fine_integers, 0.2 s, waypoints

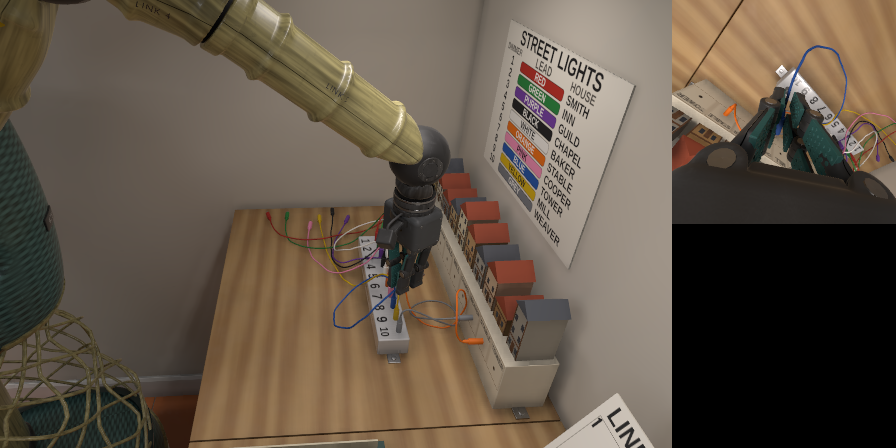R 801 -380 189, 2 3 -100, -27 96 2, 10. Base. Camera 483 -939 718, 27 79 -55, 95 -32 1
80068,-37993,18950,-4177,30874,400,964,0,0,0

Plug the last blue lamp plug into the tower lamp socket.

82245,-44239,18401,-521,31087,177,0,2,1,1
